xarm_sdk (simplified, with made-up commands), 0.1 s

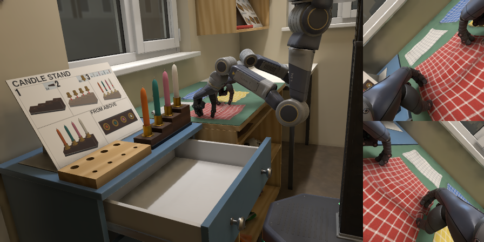R 460 -64 775, 1 0 -100, 100 10 1, 35, tips 15 24 124, 23 75 126, 6 74 125, -10 40 66, -22 39 60. L 476 140 775, 0 0 -100, -98 21 0, 43, tips 15 -17 125, 24 -75 126, 6 -74 125, -10 -40 67, -21 -39 59. Base. Camera 16 1287 1121, 43 -85 -29, -90 -43 -8
right.set_servo_cartesian([460.4, -63.5, 774.9, 179.4, 0.0, 95.6])
right.set_gripper_position(310)
right.move_thumb(14.6, 24.4, 123.9)
right.move_index(23.4, 74.6, 125.6)
right.move_middle(6.0, 74.1, 125.3)
right.move_ring(-9.6, 40.3, 66.2)
right.move_little(-21.5, 39.1, 60.0)
left.set_servo_cartesian([476.0, 140.4, 775.2, -179.8, -0.1, -102.0])
left.set_gripper_position(379)
left.move_thumb(15.3, -16.6, 124.9)
left.move_index(24.3, -74.9, 125.6)
left.move_middle(6.4, -74.0, 125.4)
left.move_ring(-9.8, -40.1, 66.6)
left.move_little(-21.2, -38.8, 59.4)
base.move(0.0, 0.0, 0.0)

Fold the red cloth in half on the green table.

right.set_servo_cartesian([461.5, -63.7, 772.2, 179.4, 0.1, 95.6])
right.set_gripper_position(258)
right.move_thumb(14.6, 28.4, 123.9)
right.move_index(23.4, 68.6, 125.6)
right.move_middle(6.0, 69.1, 125.3)
right.move_ring(-9.6, 40.3, 66.3)
right.move_little(-21.4, 39.1, 60.1)
left.set_servo_cartesian([477.5, 141.2, 773.6, -179.8, -0.1, -102.1])
left.set_gripper_position(292)
left.move_thumb(14.3, -24.6, 123.9)
left.move_index(23.4, -68.9, 124.7)
left.move_middle(6.4, -70.0, 125.4)
left.move_ring(-9.9, -40.2, 66.0)
left.move_little(-21.0, -38.8, 59.4)
base.move(-0.1, -0.2, 0.0)
